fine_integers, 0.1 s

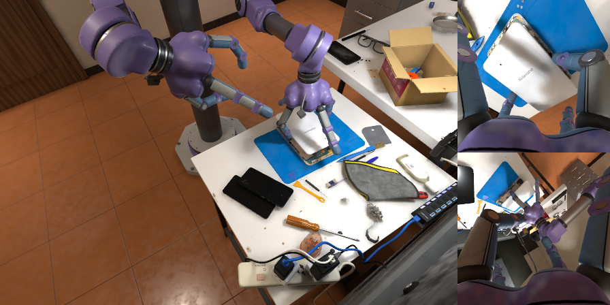R 643 -22 308, -15 74 -65, -15 64 76, 60, tips 0 -40 179, 143 0 161, 0 40 179, -146 0 158. L 660 201 49, 11 2 -99, 8 -100 -1, 117, tips 0 63 178, 145 0 159, 0 -74 178, -138 0 164. Camera 1114 -172 689, -58 14 -80, 36 93 -10
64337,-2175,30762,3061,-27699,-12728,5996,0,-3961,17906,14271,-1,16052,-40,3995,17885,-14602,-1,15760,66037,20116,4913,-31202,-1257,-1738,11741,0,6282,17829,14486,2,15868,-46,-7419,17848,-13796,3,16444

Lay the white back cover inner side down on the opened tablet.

64313,-2196,30800,3070,-27682,-12749,6034,0,-3950,17905,14626,-1,15704,-39,4005,17828,-14604,-1,15783,67332,19805,3312,-31172,-1252,-1554,10211,0,5540,17702,14644,2,15780,-37,-6531,17807,-14419,3,15878
